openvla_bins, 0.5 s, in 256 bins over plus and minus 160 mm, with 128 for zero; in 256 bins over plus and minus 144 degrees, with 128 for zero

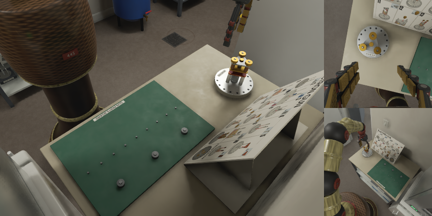R 229 -241 766, -3 63 78, -49 67 -56, 90. Base. Camera 666, 2 -63 -78

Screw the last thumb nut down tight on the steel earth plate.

119 120 126 128 120 118 173 128 128 128
